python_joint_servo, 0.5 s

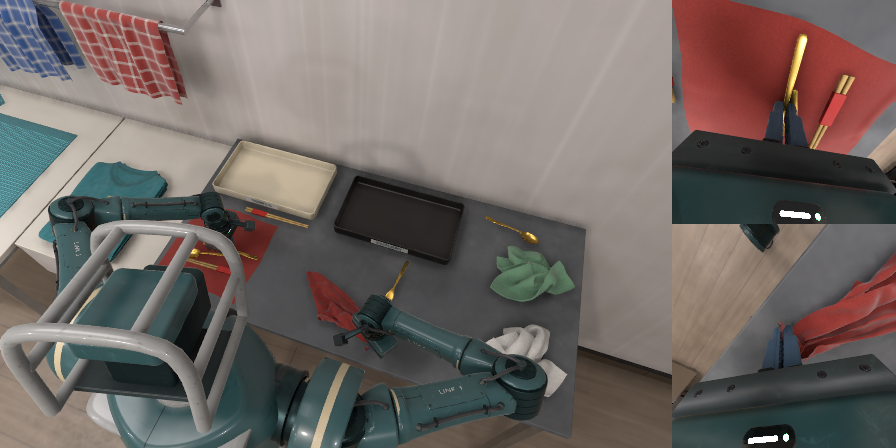R joints 79 61 -109 132 -115 73 -69, 303 -223 30, 1 -1 -100, 58 82 0, 3. L joints 81 52 -105 101 79 -69 -37, 444 252 17, 1 0 -100, -100 -1 -1, 5. Torso joints 447. Base. Camera -62 -287 1122, 52 21 -83, 34 -94 -3
right.servo_j([1.381, 1.068, -1.908, 2.304, -2.001, 1.277, -1.207])
right.gripper.move(0.003)
left.servo_j([1.413, 0.899, -1.836, 1.760, 1.385, -1.205, -0.653])
left.gripper.move(0.005)
torso.move(0.447)
base.move(0.000, 0.000, 0.000)

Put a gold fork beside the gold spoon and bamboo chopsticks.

right.servo_j([1.384, 1.069, -1.907, 2.306, -1.998, 1.279, -1.207])
right.gripper.move(0.000)
left.servo_j([1.417, 0.945, -1.854, 1.854, 1.353, -1.205, -0.599])
left.gripper.move(0.000)
torso.move(0.446)
